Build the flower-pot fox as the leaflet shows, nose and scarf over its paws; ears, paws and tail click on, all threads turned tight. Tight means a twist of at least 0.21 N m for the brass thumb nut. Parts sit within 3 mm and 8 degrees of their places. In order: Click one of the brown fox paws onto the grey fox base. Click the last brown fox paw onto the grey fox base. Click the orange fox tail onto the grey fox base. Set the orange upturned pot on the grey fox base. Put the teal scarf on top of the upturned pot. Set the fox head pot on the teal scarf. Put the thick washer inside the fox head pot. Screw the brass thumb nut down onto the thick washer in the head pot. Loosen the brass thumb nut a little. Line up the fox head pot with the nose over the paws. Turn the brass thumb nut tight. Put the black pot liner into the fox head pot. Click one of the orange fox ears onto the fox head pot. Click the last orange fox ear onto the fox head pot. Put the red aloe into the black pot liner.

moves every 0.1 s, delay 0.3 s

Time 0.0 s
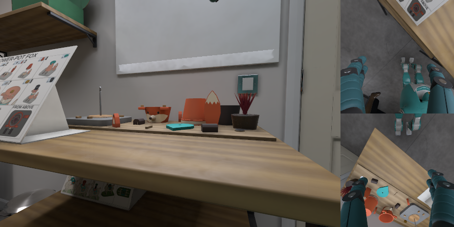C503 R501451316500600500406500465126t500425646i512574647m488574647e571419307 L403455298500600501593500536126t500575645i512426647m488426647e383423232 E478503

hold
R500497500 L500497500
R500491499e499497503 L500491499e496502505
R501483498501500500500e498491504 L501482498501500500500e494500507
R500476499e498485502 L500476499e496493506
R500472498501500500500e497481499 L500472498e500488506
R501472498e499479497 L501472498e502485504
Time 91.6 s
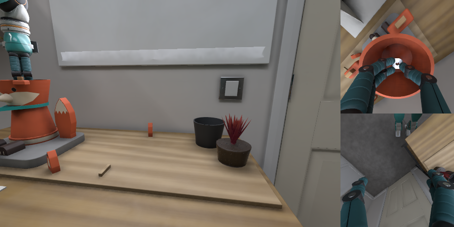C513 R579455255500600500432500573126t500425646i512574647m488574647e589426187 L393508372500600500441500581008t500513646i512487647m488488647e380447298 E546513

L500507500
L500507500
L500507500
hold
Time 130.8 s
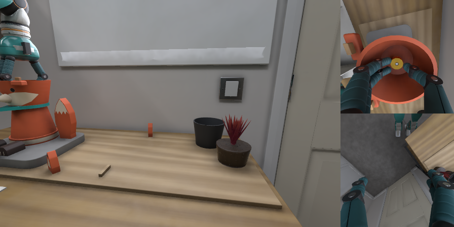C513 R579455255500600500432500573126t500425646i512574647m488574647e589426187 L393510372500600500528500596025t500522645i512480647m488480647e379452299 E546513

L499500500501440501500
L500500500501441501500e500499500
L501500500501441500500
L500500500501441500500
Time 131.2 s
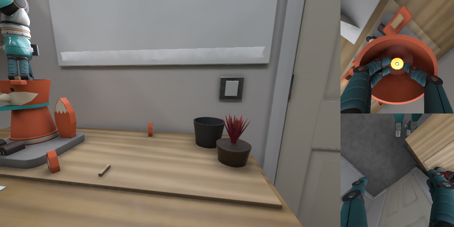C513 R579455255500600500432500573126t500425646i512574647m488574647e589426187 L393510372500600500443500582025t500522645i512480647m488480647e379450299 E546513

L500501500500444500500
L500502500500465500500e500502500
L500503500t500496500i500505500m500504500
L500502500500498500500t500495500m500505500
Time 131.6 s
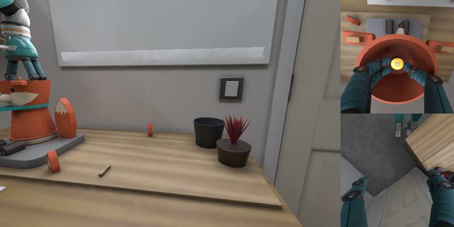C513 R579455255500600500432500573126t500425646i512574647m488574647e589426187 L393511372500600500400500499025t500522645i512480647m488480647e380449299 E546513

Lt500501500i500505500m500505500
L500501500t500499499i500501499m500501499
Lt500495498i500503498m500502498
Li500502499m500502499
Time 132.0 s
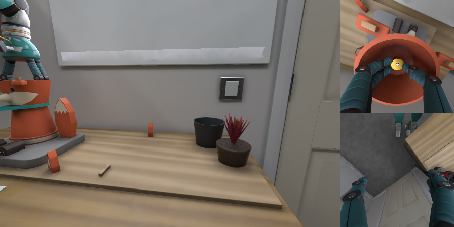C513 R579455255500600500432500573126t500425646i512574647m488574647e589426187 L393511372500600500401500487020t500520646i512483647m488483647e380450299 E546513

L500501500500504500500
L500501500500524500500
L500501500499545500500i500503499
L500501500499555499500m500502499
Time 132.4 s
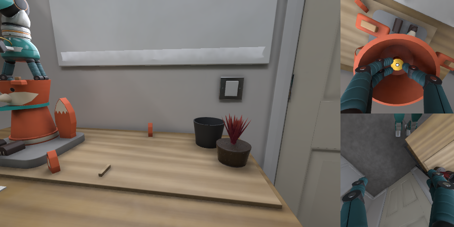C513 R579455255500600500432500573126t500425646i512574647m488574647e589426187 L393511372499600500401499490018t500519645i512483646m488484646e380449299 E546513

L501501500499557499500i500504499e498504500
L500502500499557500500t500496499i500503499
L500504500499557500500
L500505500499557500500m500501500e499504500
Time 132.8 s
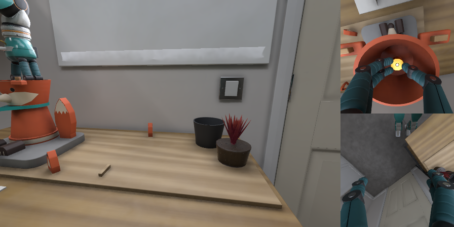C513 R579455255500600500432500573126t500425646i512574647m488574647e589426187 L393511372500600500414500551017t500518645i512484646m488485646e380449299 E546513

L500506500499558499500e499505500
L500507501499558499500e499504500
L500508500499553500500e499503500
L500508500499534500500
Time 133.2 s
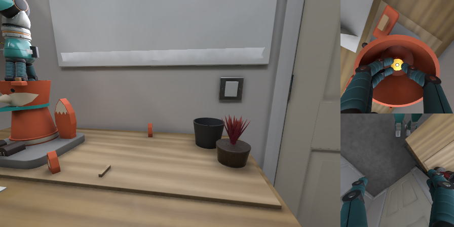C513 R579455255500600500432500573126t500425646i512574647m488574647e589426187 L393511372499600500481500598015t500517644i512484646m488485645e379451299 E546513

hold
hold
hold
L500508500499523500500
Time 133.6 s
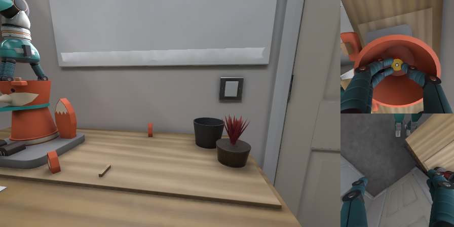C513 R579455255500600500432500573126t500425646i512574647m488574647e589427188 L393512372500600501541500591015t500516644i512484646m488485645e378452299 E546513

L500508500498545500500
L500508500498552500500e500503501
L500508500498553500500e499505501
L499508500499554500500e499504500
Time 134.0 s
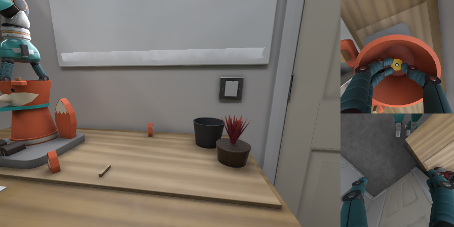C513 R579455255500600500432500573126t500425646i512574647m488574647e589426188 L393512372500600501560499580015t500516644i512484646m488485645e378452299 E546513

L499508500499554500500e500502500
L499508500499553501500e500502501
L499508500499553501500e499502501
L499508500499554500500e499502501
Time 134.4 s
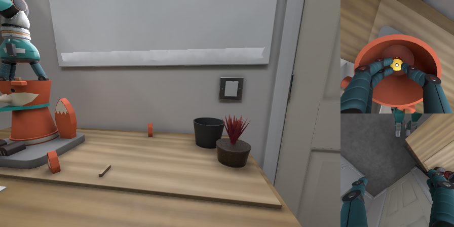C513 R579455255500600500432500573126t500425646i512574647m488574647e589426188 L393511372500600501600500504015t500516644i512484646m488484645e378453299 E546513

L499508500498554500500e500503501
L499508501499554501500e500503501
L499508501499550501500e500502500
L499508500499532500500
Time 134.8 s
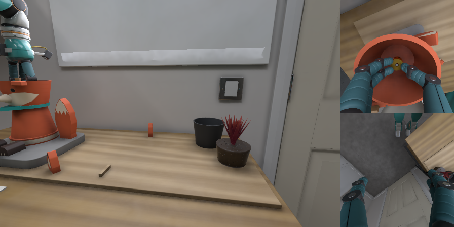C513 R579455255500600500432500573126t500425646i512574647m488574647e589426188 L393512372500600500574500432015t500516644i512483646m488484645e378454299 E546513

L499508500499513500500
hold
Lt500498500i500503499m500503500
L499508500500505501500t500497500i500504499
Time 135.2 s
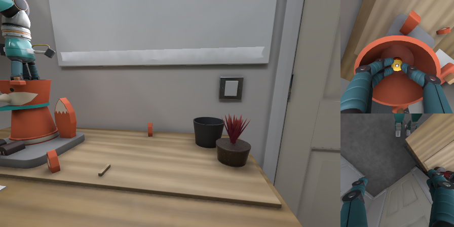C513 R579455255500600500432500573126t500425646i512574647m488574647e589426188 L393511372500600499535499406014t500515643i512485646m488484645e378454300 E546513

L498508500500525500500t500496499m500504499
L498508500500543500500
L498509500500534500500t500496500i500505499m500505499
hold
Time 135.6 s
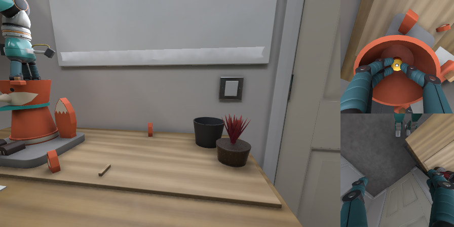C513 R579455255500600500432500573126t500425646i512574647m488574647e589426188 L393511372499600499527500404013t500514643i512485646m488484645e378454300 E546513

Lt500495499i500505499m500506499
hold
L497508501t500494498i500506498m500508498
L497503501e499504500
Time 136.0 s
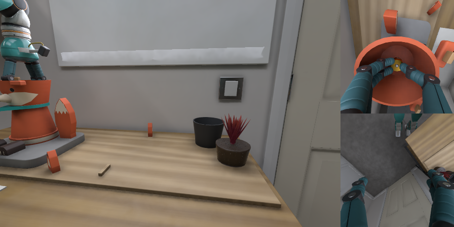C513 R579455255500600500432500573126t500425646i512574647m488574647e589426188 L393511372500600500491500400011t500513643i512487646m488484645e378454299 E546513

L497497501t500493498i500507498m500508498
L497496500500501500500t500496499i500503499m500505499
Lt500502500i500497500m500499500
Lt500506501i500493501m500495501
Lt500508502i500493501m500493501
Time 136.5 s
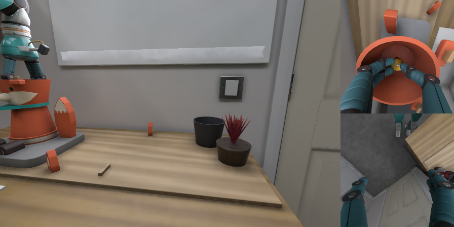C513 R579454255500600500432500573126t500425646i512574647m488574647e590426187 L393510372500600500490500401011t500515644i512488646m488486645e378454299 E546513

Lm500495501
hold
hold
hold
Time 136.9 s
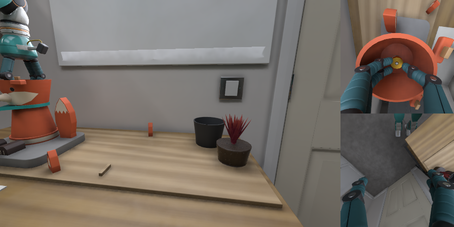C513 R579454255500600500432500573126t500425646i512574647m488574647e590426187 L392510371500600500490500401021t500519645i512482646m488482646e378455299 E546513

hold
L501500501t500501500i500499500m500499500
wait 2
L500503500
L500505500t500497500i500504500m500504500
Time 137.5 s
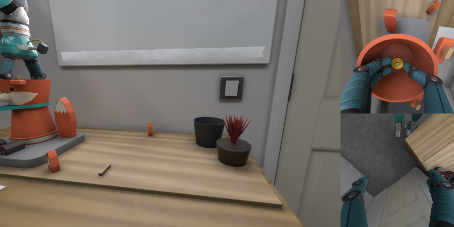C513 R579454255500600500432500573126t500425646i512574647m488574647e590426187 L393510372500600500489500401024t500521645i512480647m488480646e378455299 E546513

Lt500496500i500505500
L500501500t500496500i500505500m500504500
Lt500499500i500501500m500499500
Lt500497499i500502499m500501500
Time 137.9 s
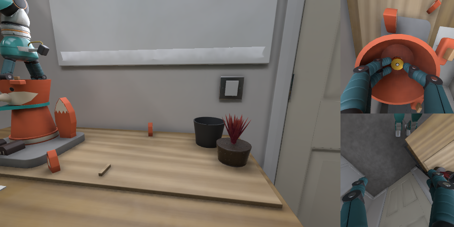C513 R579454255500600500432500573126t500425646i512574647m488574647e590426187 L393511372500600500490500401021t500520645i512482647m488482646e378455299 E546513

Lt500496498i500503498m500502499
L500502500t500494498i500504499m500504499
L500506500500497500500
L500510500500495500500
L499511500500496500500
hold
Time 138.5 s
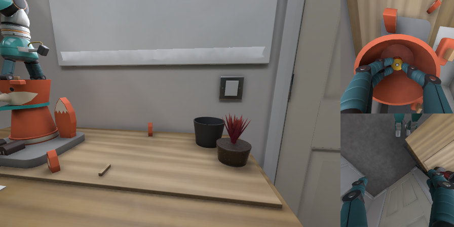C513 R579455255500600500432500573126t500425646i512574647m488574647e589426187 L393511372500600500491500400015t500517644i512485646m488484646e378455299 E546513

hold
hold
L499510501500475501500
L499510501500455501500
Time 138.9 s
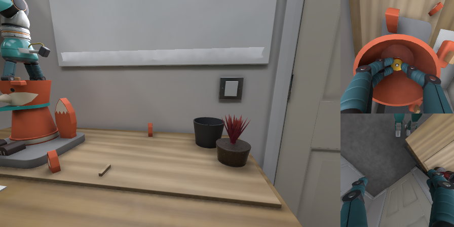C513 R579455255500600500432500573126t500425646i512574647m488574647e589426188 L393511372500600500494500400015t500516644i512485646m488484646e378455299 E546513

L499510501500467500500e499502500
L498511501500487500500
hold
hold
